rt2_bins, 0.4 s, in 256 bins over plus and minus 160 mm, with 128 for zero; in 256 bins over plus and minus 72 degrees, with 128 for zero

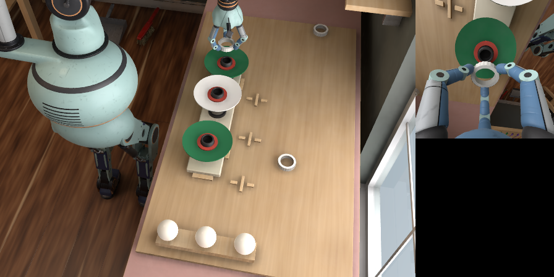R 105 -421 151, 1 -1 -100, 25 97 0, 46, tips 0 -30 146, 27 16 146, -27 16 146. Base. Camera -1001 -625 1187, 57 14 -81, 23 -97 -1

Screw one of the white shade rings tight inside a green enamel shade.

0 113 124 110 128 128 134 199 128 128 128 128 128 128 128 128 128 128 128 128
